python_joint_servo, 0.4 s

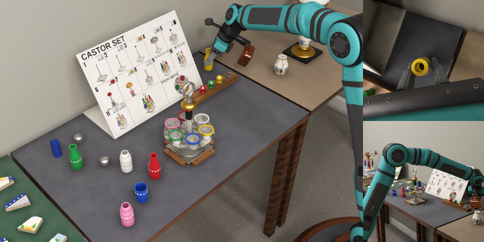R joints -2 23 91 28 50 117, 924 114 44, 31 37 -88, 77 -64 0, 35. Camera -358 830 1009, 68 -31 -66, -43 -90 -2
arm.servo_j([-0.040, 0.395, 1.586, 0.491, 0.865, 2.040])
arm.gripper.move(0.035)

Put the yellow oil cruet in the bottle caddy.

arm.servo_j([-0.064, 0.324, 1.622, 0.468, 0.878, 2.085])
arm.gripper.move(0.028)
